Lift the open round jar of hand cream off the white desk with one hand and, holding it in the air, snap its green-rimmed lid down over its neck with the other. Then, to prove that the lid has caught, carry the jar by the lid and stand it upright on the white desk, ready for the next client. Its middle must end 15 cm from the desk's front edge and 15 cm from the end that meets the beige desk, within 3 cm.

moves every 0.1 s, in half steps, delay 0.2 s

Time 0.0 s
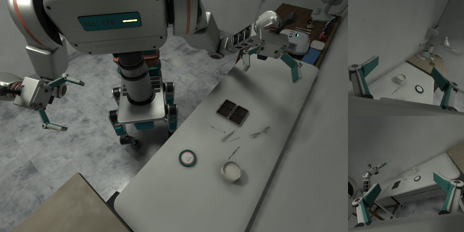C555 R416600329596507472471541413144e332654404 L572586345477507403404486522144e559640462

hold
R500492500e481486500 L499492502e503490505
R499474502498500499500e452458500 L499474502498500499500e508472515
R499452502e427426499 L499452504e516448522
R499434504496500499500e418402496 L499434504496500499500e523430526
R499430502498500499500e422394495 L501430502e526422525
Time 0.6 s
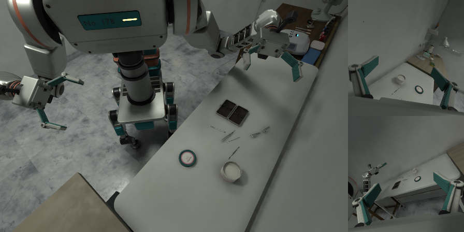C555 R416596329596507472472540413144e327649404 L572583345477506403404486522144e560637463

R500436500500500500500e432396498 L500436500500500500500e523424522
R501444498e441398501 L501444498502500501500e519426519
R501454498504500501500e446400506 L501454498e512428521
R501470498e450406514 L501470496504500501500e506436523
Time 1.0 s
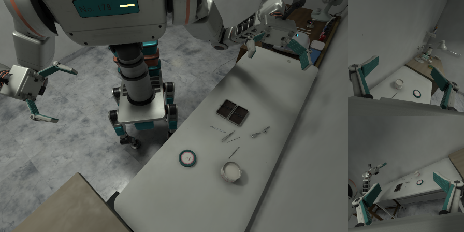C555 R416586329596506472472539413144e315633403 L572572345477505403404486522144e563625467

R499486498e459430512 Le502456520
Re474460509 L501498498
hold
hold
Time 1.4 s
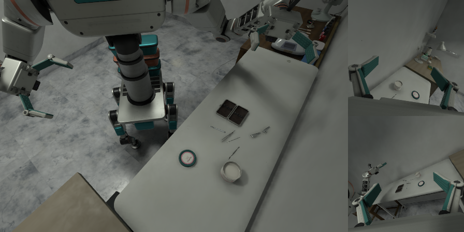C555 R416583329596507472472541413144e309621404 L572569345477507403404485522144e564617470

hold
R511506499499500502500 L495510494501500498500
R525516495500500506494 L492528485503500497493
R550536488498500512500 L484560470506502494500
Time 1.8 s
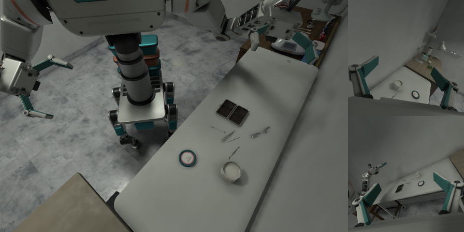C555 R417583329596508472471540413144e308621404 L572569345477507403404486522144e564617470

R575552481496500520490 L479586458511504493487
R595566477496498526500 L472610448513504491500
R606574476495498530495 L470624443514506490494
R610578475495498530500 L468630440514504488500
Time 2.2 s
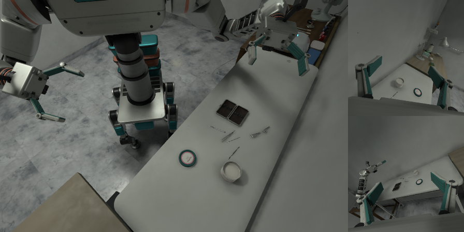C555 R426589327595515472469537413134e312621397 L569580339476512404403488523131e563618470

R613582474494498532495 L466632439514506488494
R615582475494498532500 L466632439516506488500
R615582473494498532496 L466634439516506488495
R615584473496498532500 L466634439516504488500
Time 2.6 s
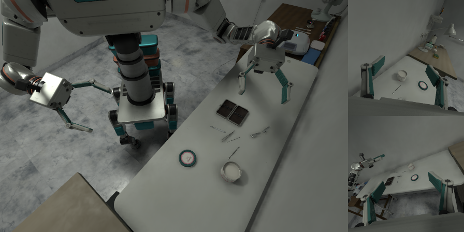C555 R443602323592529473465529411123e322623383 L564600330474520406404492525118e563619467

R615582475496498532495 L466634439516504488494e499518456
R615582475494498532500 L466632439516504488500e496522451
R615582475494498532496 L468632440516506488495e496522444
R615584475494498532500 L468628442516506488500
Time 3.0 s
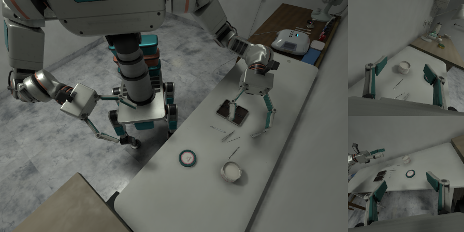C555 R461614319586543473462521410114e337624371 L559621320473529408404496527107e563622461

R615582475494498534495 L471620445514504488500
R615582475494500534500e624484450 L474598454512504489500
R613582474494500532496e620474449 L481572467509502492500
R610580475495498530500e612458442 L489542482
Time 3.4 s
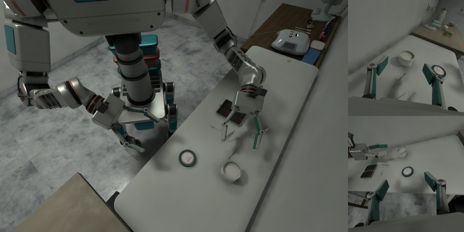C555 R478627314578556472460511409105e355622362 L555639311472538412404500530102e562625452

R601574477496498528500e600444441 L496522493502500499497
R582558479495498524500e582448450
R559542485497500518500e564460467
R534526492e539476483
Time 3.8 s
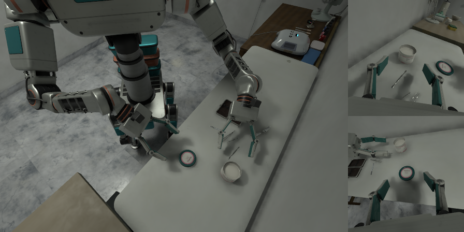C555 R495639311569566472460503408101e371616354 L553645309473540413405501530101e561626450

Re521488492 L498500499
hold
hold
hold
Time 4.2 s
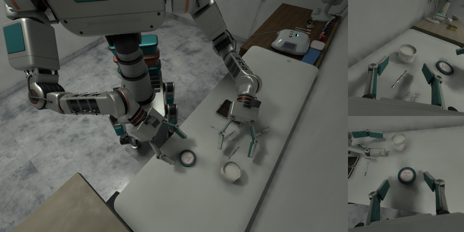C555 R499642310566569471459500409101e376613352 L553645309473540413405500530099e561626450

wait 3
R505504497500500500496 L497504491502500501496
R512512495500500500489e506492494 L494510479502500501487
R522526490e514484488 L486520458
R530538484499498502493e521480486 L480528442500502500485
R535544481e532484491 L476532430
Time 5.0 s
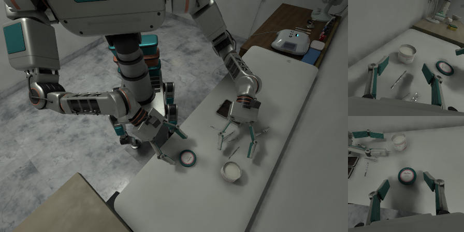C555 R500644309566569471459500409090e377612351 L552646306473541413405500530086e561627447

R537544482e535484494 L477532430
R534536485500500500500e534490500 L481528440501500498500
R524526489e527494502 L485520454
R514514494e516498503 L490512472
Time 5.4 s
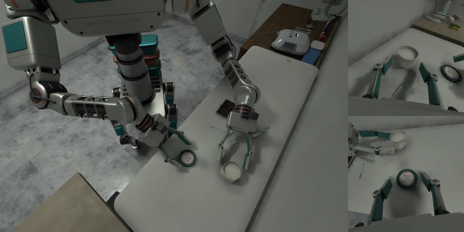C555 R506650307566570471460500408087e382609350 L549651296472541413405500531083e559630437

R507508496
L497504495
R502502501500500500469 L499500498500500500461
R500500500
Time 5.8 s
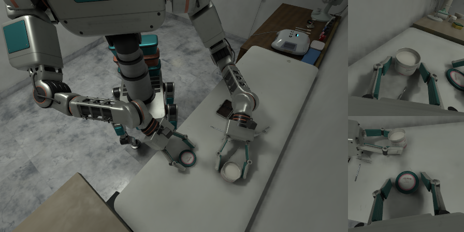C555 R508652306566570471460500408087e384609350 L548653292472541413405501531083e557630433

L500500500
hold
hold
hold
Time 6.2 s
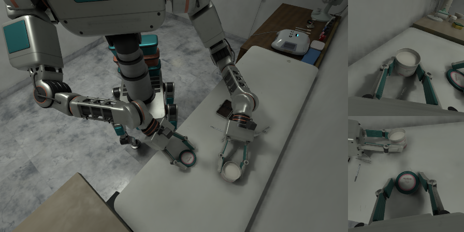C555 R508652306566570471460500408070e384609350 L547653292472541413405501531058e557630433

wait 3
R500488500 L498490501
R500474500500502500500 L493478504500502500500
R501444498500504500500e492464470 L486460506
R500418500500506500500e490444457 L477448508500504500500
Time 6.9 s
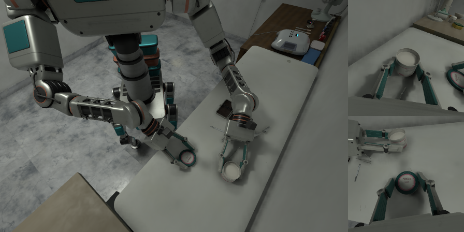C555 R508651306566570471460500408070e384608350 L547652292472541413405500531057e557630433

R501394498500506500500e489416442 L465444512500506500500
R498380499500506500500e490408443 L452446519500510500500
R499378498500506500500e492398443 L429452528500514500500
R498384499500506500500e496404451 L405458536500516500500
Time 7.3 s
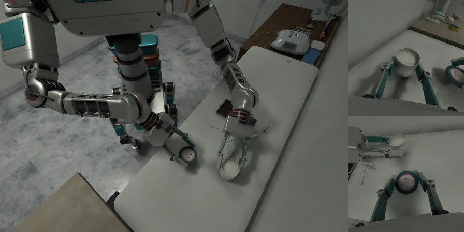C555 R508637305565569469457500410070e383598342 L543644294470541414406501533057e559629434

R498408499502506501500 L386464543500518500500
R498434499 L379468546499518502500
R500462500 L379470546498518501500
R500480500 L388474543498518501500
